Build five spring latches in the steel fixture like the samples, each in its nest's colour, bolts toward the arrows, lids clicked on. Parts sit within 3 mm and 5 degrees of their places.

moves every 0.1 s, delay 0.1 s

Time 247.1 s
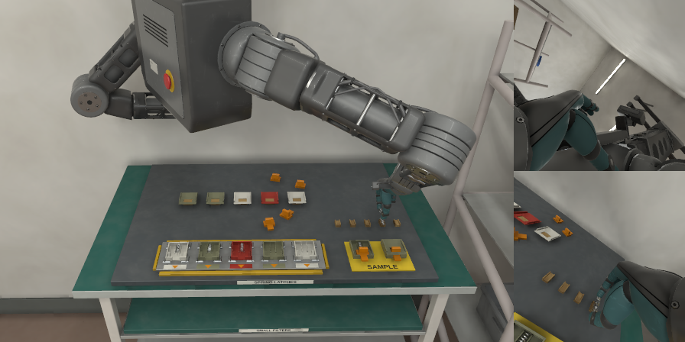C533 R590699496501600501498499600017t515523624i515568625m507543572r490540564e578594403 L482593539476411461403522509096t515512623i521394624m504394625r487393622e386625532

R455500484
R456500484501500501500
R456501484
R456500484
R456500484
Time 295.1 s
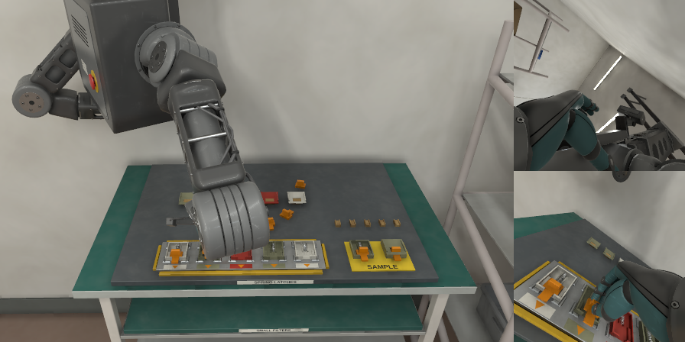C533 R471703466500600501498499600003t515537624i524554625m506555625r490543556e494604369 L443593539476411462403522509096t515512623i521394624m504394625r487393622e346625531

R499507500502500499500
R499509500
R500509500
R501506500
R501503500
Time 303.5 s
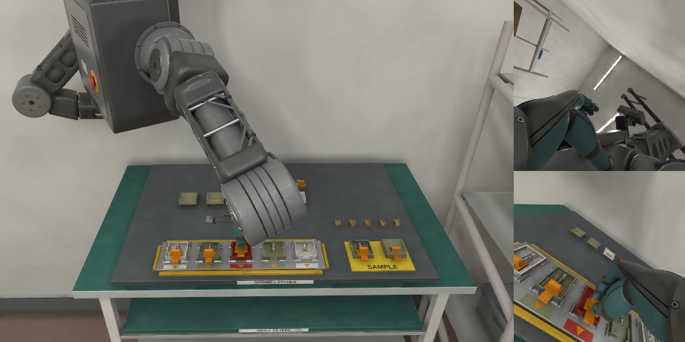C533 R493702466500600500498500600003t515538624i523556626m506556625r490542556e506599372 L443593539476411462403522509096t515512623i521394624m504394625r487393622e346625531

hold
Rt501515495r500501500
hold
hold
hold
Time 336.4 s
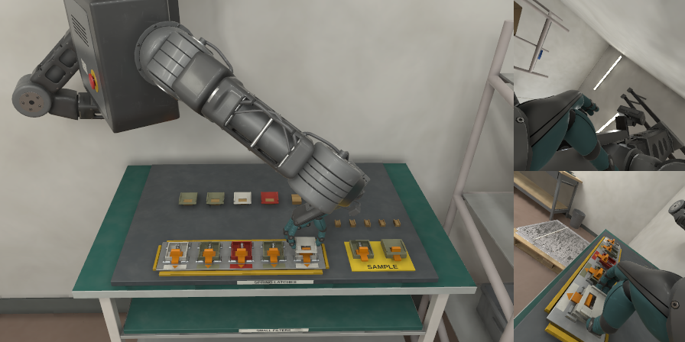C533 R537706471501600500400501498051t515513624i524579625m506579625r490543555e533611407 L443593539476411462403522509096t515512623i521394624m504394625r487393622e346625531

R500504500
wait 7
Rt501509500i500496500m500495500
Rt501500500i500499500m500499500
Rt500498500i500502500m500502500
Rt500496500i500504500m500504500
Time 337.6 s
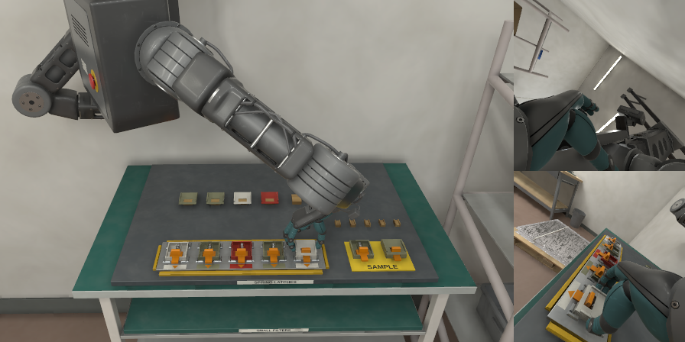C533 R537708471501600500400501498054t515511624i524580625m507580625r490543555e533612407 L443593539476411462403522509096t515512623i521394624m504394625r487393622e346625531

Rt500493500i500508500m500508500r500499503
Rm500507500r500499505
Rt500497500r500499505
Ri499501500r500499505
R500498500r500499505
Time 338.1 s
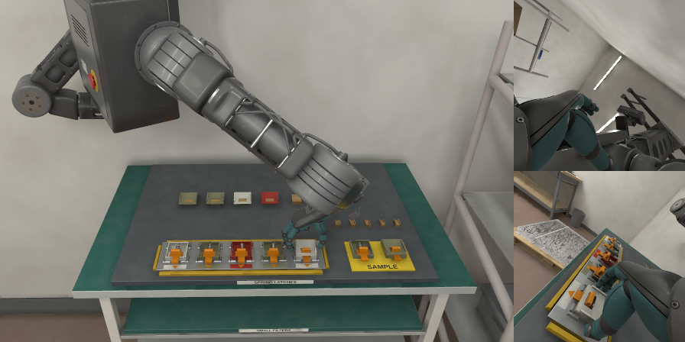C533 R537708471501600500400501498067t515505624i524588625m507588625r490542561e533612407 L443593539476411462403522509096t515512623i521394624m504394625r487393622e346625531

R500494500r500499505
R497488502r500499504
R492480507r500499502
R481480518
R469486532
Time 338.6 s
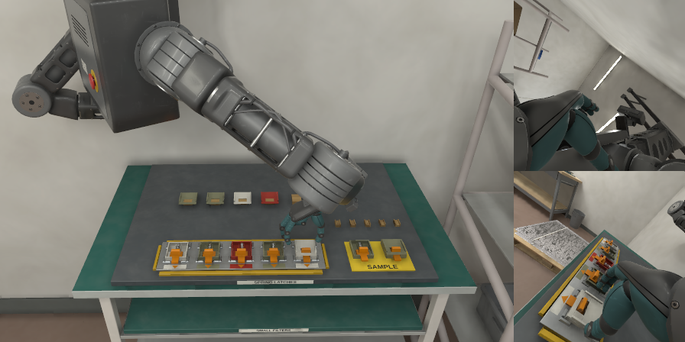C533 R533701474501600500400501498067t515505624i523588625m507588625r490540566e533610406 L443593538476411462403522509096t515512623i521394624m504394625r487393622e346625531

R457493542e504511520
R451497547e504515528
R449499549
R448500549
R447500549
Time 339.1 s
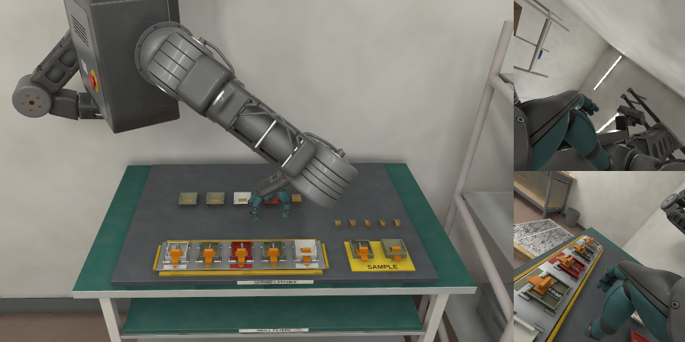C533 R508699498501600500400501498067t515506624i523588625m507588625r490540566e534618421 L443593539476411462403522509096t515512623i521394624m504394625r487393622e346625531

R448499549
R448499550e492519548
R448500549e489517551
R451502547
R456505541
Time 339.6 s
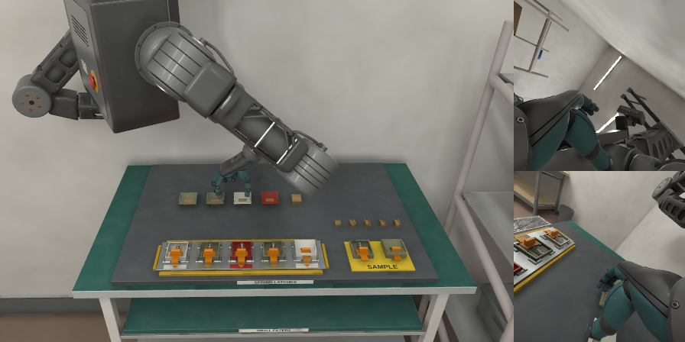C533 R480700524501600500400501498067t515506624i523588625m507588625r490540566e528629446 L443593539476411462403522509096t515512623i521394624m504394625r487393622e346625531

R466509532
R479515519
R491516508500501500500
R498512502
R500506501
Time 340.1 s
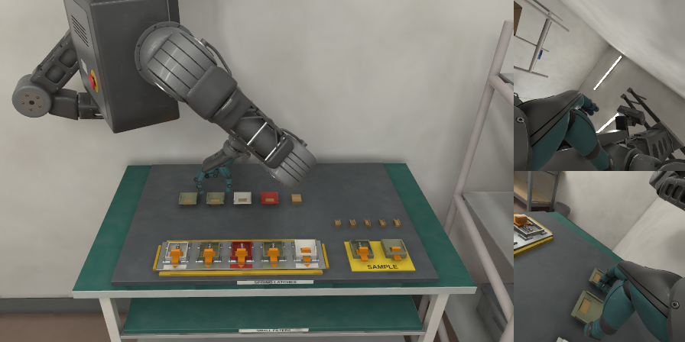C533 R470706533501600499400501499067t515506624i523588625m507588625r490540566e521633457 L443593539476411462403522509096t515512623i521394624m504394625r487393622e346625531

hold
hold
hold
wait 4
R500502499
R500505499
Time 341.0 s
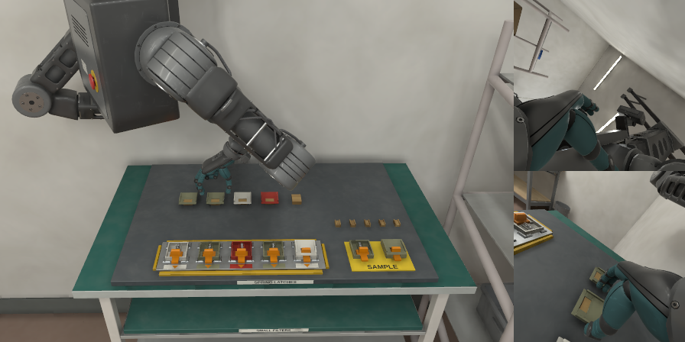C533 R470707533500600500400500499067t515506624i523588625m507588625r490540566e520634457 L443593539476411462403522509096t515512623i521394624m504394625r487393622e346625531

R500510499500499500500
R500513500
R500511500
R500507500
hold
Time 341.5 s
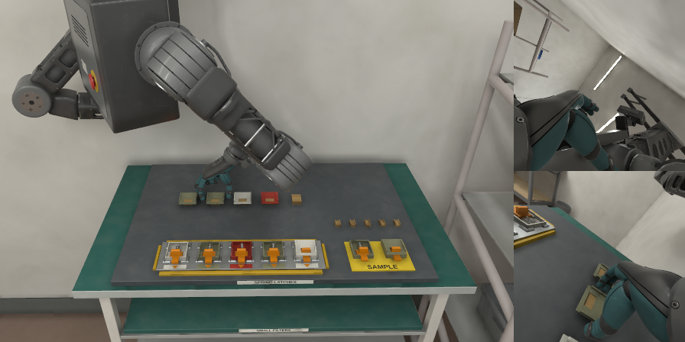C533 R470712533500600500400500498067t515506624i523588625m507588625r490540566e518635457 L443593539476411462403522509096t515512623i521394624m504394625r487393622e346625531

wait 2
Rt500513500i500488500m500488500
hold
Rt500512500i500488500m500488500
Rt500503500i500501500m500500499
Rt501511499i500498500m500498499r500500497
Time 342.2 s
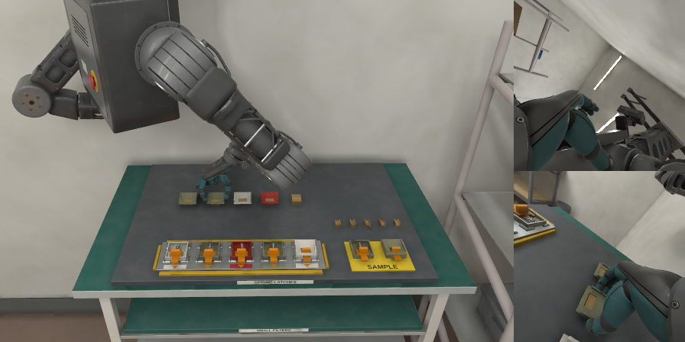C533 R470712533500600500400500498052t515512625i524579626m507579626r490540566e518635457 L443593539476411462403522509096t515512623i521394624m504394625r487393622e346625531

Rt501518498i499495499m499495498
Ri499493499r500500497
Rt501518497i499490498m499490498r500500497
R500498500i500489499m500490498r500500497
R500495499
